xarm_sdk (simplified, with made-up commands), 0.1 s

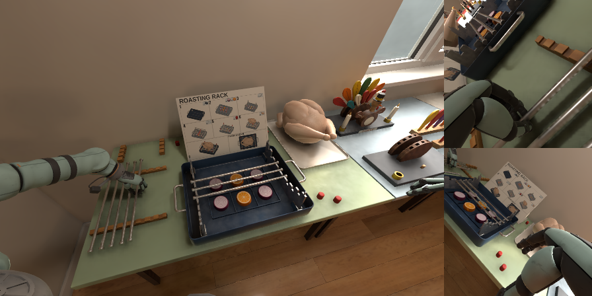R 441 -366 252, -5 19 -98, 77 64 9, 80, tips 12 -7 104, 17 85 105, 3 85 106. L 416 478 27, -8 15 -99, -49 86 17, 5, tips 13 -29 105, 19 -46 103, 4 -47 102. Base. Head 16 37. Camera 135 25 628, 70 22 -68, 27 -96 -3
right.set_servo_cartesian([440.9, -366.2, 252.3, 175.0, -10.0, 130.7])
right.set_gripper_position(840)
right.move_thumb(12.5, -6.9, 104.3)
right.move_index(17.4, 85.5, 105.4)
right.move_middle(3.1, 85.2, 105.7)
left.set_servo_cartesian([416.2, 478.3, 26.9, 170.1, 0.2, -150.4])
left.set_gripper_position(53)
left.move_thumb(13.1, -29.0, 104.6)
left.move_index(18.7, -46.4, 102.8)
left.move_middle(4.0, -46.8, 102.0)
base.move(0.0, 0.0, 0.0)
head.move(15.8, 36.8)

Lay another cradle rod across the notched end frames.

right.set_servo_cartesian([440.6, -366.3, 252.5, 175.0, -10.1, 130.7])
right.set_gripper_position(841)
right.move_thumb(12.5, -7.1, 104.8)
right.move_middle(3.2, 85.4, 105.7)
left.set_servo_cartesian([417.6, 473.7, 66.2, 170.1, 0.2, -149.4])
left.set_gripper_position(0)
left.move_thumb(13.2, -40.9, 100.6)
left.move_index(17.9, -40.2, 100.2)
left.move_middle(3.4, -42.4, 98.8)
base.move(-0.2, -0.1, 0.0)
